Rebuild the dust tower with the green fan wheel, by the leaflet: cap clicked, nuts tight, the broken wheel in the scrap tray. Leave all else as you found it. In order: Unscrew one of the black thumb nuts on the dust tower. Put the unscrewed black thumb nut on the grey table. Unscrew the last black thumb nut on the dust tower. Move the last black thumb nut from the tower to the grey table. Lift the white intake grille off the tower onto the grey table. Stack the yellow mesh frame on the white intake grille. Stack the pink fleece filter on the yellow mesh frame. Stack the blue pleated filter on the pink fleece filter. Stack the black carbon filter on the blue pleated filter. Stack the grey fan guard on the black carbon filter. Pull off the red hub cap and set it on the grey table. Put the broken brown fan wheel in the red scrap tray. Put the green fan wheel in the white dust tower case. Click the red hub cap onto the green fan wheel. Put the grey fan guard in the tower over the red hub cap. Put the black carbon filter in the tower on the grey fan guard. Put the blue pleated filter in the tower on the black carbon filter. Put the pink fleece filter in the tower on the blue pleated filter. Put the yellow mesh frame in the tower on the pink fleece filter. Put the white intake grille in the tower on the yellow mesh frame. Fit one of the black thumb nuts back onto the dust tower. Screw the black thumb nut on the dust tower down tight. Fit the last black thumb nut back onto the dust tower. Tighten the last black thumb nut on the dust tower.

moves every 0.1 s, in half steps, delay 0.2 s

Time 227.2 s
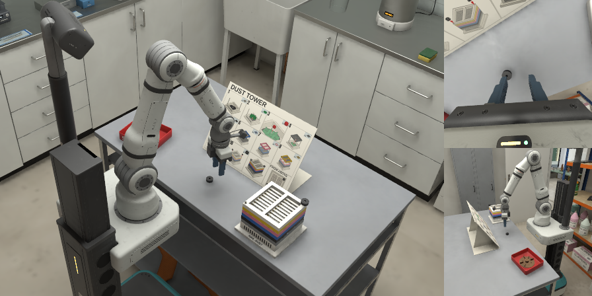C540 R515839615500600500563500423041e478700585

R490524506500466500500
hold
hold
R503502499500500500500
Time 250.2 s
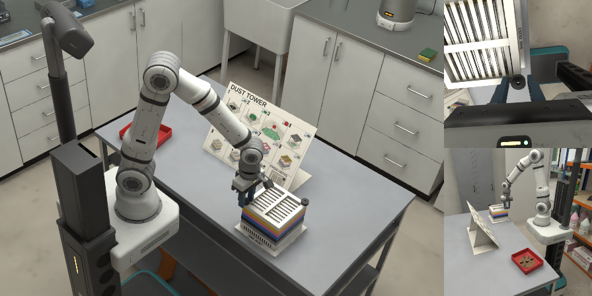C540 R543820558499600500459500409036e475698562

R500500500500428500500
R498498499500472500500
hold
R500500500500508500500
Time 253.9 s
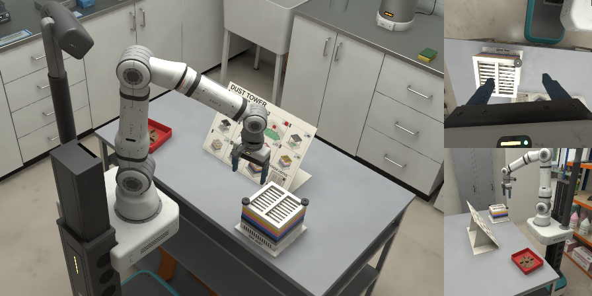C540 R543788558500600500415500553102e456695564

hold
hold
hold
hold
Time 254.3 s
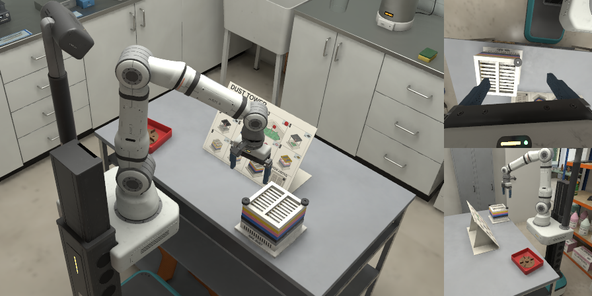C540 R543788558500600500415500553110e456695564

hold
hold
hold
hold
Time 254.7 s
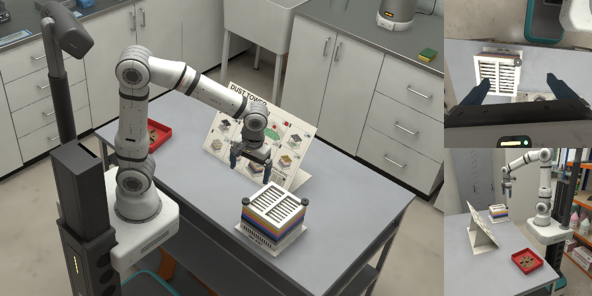C540 R543788558500600500415500553110e456695564

hold
hold
hold
hold
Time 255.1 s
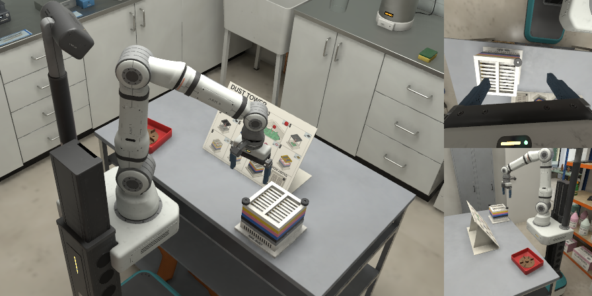C540 R543788558500600500415500553110e456695564

done
